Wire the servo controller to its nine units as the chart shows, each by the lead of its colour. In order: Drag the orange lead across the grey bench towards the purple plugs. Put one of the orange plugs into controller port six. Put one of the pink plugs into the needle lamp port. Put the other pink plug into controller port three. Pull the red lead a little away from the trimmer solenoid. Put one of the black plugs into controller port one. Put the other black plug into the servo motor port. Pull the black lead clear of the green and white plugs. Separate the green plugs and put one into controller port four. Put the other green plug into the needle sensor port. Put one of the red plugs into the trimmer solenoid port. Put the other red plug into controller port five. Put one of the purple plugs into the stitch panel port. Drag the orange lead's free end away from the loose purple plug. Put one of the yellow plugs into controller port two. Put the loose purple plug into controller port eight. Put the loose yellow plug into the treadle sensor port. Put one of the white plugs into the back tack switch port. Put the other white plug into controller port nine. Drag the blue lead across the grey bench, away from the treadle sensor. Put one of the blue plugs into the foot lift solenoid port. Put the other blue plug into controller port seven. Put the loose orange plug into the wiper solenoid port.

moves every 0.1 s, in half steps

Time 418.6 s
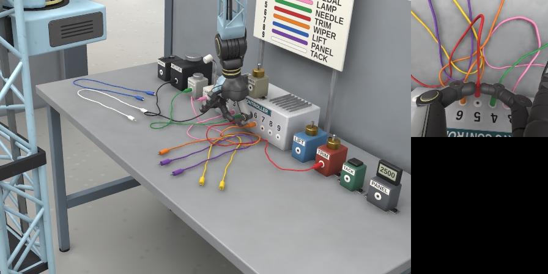C527 R532705689510599508436500577006t500482657i530626656m500510660r470626655e511531638

R517506520499500504500
R518506519
R512502514499500501500
R506498511
R506500503
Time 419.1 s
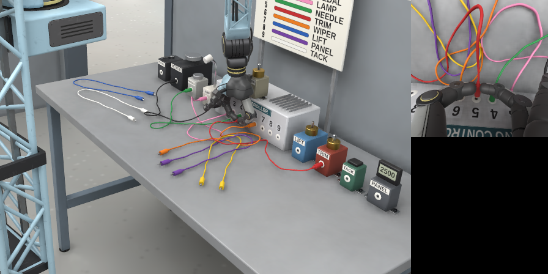C527 R535706693508599507436500577006t500482657i530626656m500511660r470626655e515536633

hold
R500500500
hold
hold
hold
R503502503
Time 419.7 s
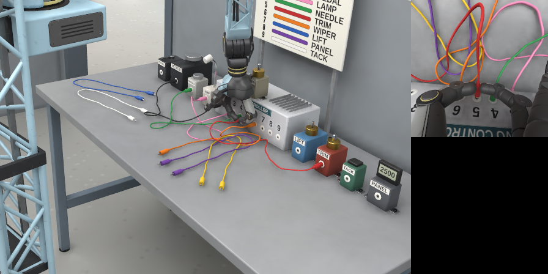C527 R535706693508599507436500577006t500482657i530626656m500511660r470626655e515536633

R506504503
R506506503
R506504503
R506500505
R506500505
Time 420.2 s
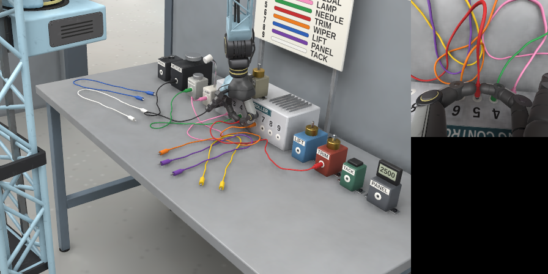C527 R537707694508599507436500577006t500482657i530626656m500511660r470626655e516538633

R506500505
R507500507501498499500
R509500508504498496500
R510500509505496494500
R509500511504496496500
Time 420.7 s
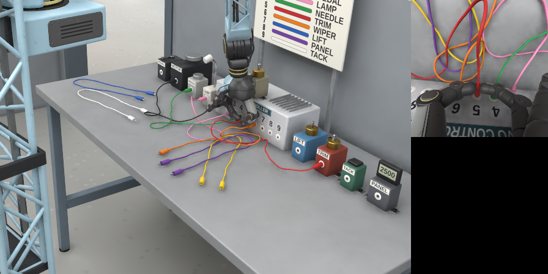C527 R537707694511599509435500576006t500481657i530626656m500510660r470626655e514537635

R509500511505496497500
R509502511
hold
R508502510500500500500
hold
